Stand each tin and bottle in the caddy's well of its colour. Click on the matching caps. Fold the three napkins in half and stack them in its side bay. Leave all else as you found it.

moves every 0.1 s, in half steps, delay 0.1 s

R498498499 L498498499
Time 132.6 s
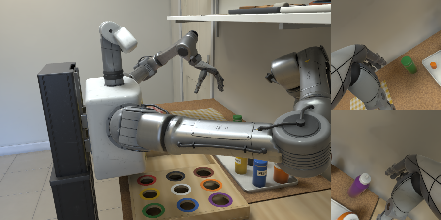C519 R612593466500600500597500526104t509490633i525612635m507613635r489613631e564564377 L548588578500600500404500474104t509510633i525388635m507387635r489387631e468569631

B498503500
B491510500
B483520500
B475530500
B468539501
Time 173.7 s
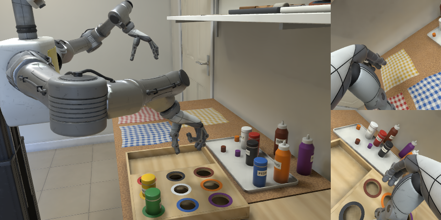C519 R517606464499600500593501536059t512513634i526588635m507588635r489543571e462539374 L471550606500600500404500473104t509510633i525388635m507387635r489387631e391532659

R578498558
R578498558501504496500
R578498558501504496500
R578498558
R578498558499504498500
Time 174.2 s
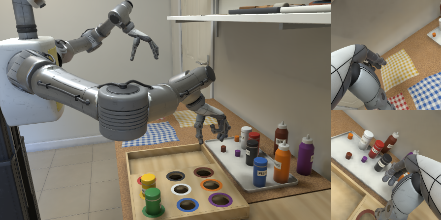C519 R538605480499600500594500533059t512513634i526588635m507589635r489543571e478548391 L471550606500600500404500473104t509510633i525388635m507387635r489387631e391532659

R580498558
R580498558501504496500t500499500i500501500
R577498556501504496500
R577498556
R580498558501504496500
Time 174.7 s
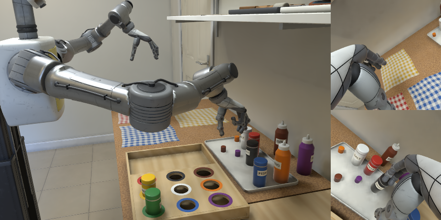C519 R561605497499600500595501530060t512513634i526589635m507589635r489543571e492552417 L471550606500600500404500473104t509510633i525388635m507387635r489387631e391532659

R579498556m500501500
R574498553499504496500
R569500549499504496500
R557508537501504496500
R543520527i500499500m500499500
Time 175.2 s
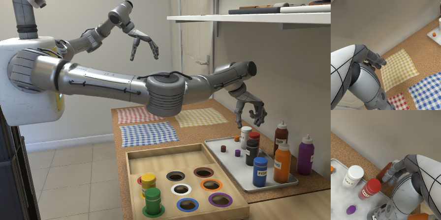C519 R579605511499600500596501528061t512512634i526589635m507589635r489543571e498551437 L471550607500600500404500473104t509510633i525388635m507387635r489387631e391532659

R527534515
R517544508t500501500
R508546500
R501540498
R498532494
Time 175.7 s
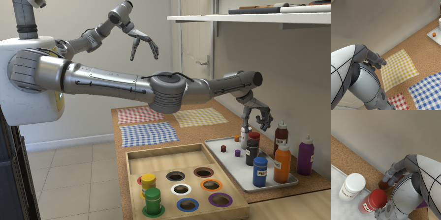C519 R586614516500600500596500527060t512513634i526588635m507589635r489543571e498555450 L471550607500600500404500473104t509510633i525388635m507387635r489387631e391532659

R498530494t500501500i500499500m500499500
R499526496t500505500i500498500m500498500
R498520499t500501500i500499500m500499500
R497510497
R497502497
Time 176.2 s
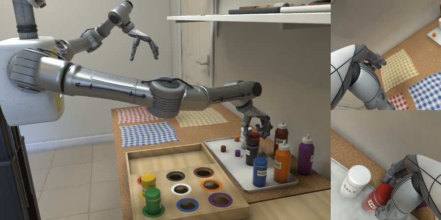C519 R586622516500600500596500527055t513516634i526587635m507587635r489543571e497558451 L471550607500600500404500473104t509510633i525388635m507387635r489387631e391532659

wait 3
Rt500501500i500498500m500499500
Rt501505500i500495500m500495500
hold
Rt501504500i500495500m500496500
Rt501504500i500496500m500496500
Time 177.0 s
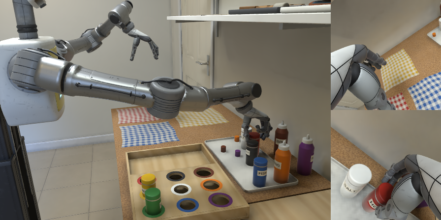C519 R586623516501600500596499527048t513518634i526583635m507583635r489543571e497559451 L471550607500600500404500473104t509510633i525388635m506387635r489387631e391532659

Ri500496500m500496500
Rt501504500i500496500m500496500
Rt501504500i500496500m500496500
Rt500499500i500496500m500496500
Ri500501500m500496500
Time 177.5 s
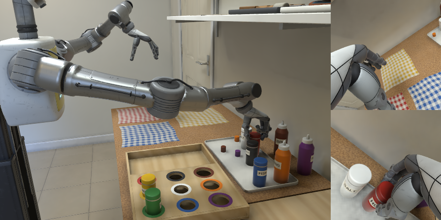C519 R586623516501600500596499527040t514521634i526578635m507578635r489543571e497559451 L471550607500600500404500473104t509510633i525388635m506387635r489387631e391532659

Rt500506500i500499500m500499500
Rt502517497i499495499m500497499r500500497
Rt502525495i499490498m499493498
Rt501516497i499492499m499493498r500500497
Rt501514497i499492498r500500497
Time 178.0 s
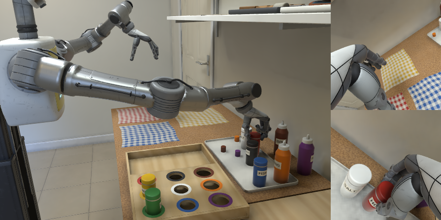C519 R586623516501600500596499527037t514524634i526577635m507577635r489543569e497559451 L471550607500600500404500473104t509510633i525388635m507387635r489387631e391532659

Rt501514497i499491498r500500497
Rt501515497r500500497
Rt501516496m500493497r500501497
Rt501517496r500501497
R498496499t501517496r500501497
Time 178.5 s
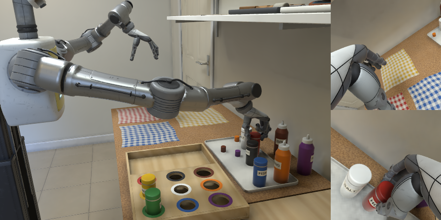C519 R586623516501600500596499527037t514523634i526577635m506576635r489544564e497559451 L471550607500600500404500473104t509510633i525388635m507387635r489387631e391532659

R498486499t501518496i498491498m500493498r500501498
R497474497t501518496i498490498m500492498r500501498
R497454497t501518496r500501499e504488501
R495438497t501519496r500501499
R491432498t501521495i499489497m500491497
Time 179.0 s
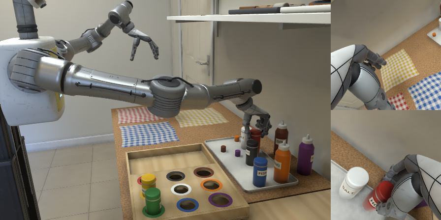C519 R586618516501600500596499527037t514524634i526577635m506576635r489546561e498557450 L471551607500600500404500473104t509510633i525388635m506387635r489387631e391532659

R484436496t501521495
R471452492t501521495
R459466487501498502500t500521495
R439480485501496502500t500521495
R423492481501494502500t500521495
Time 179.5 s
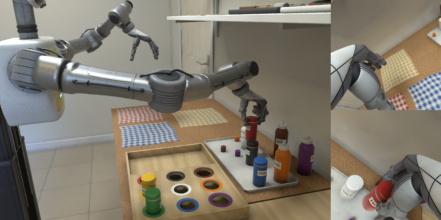C519 R581605515501600500596499527036t514524634i526577635m506576635r489546560e498551441 L471551607500600500404500473104t509510633i525388635m506387635r489387631e391532659

R409498475501494502500t500521495
R404498472501494502500t500521495e481510430
R404500466499492502500t500521495e477512430
R405500461499492502500t500521495
R407500454499492502500t500521495
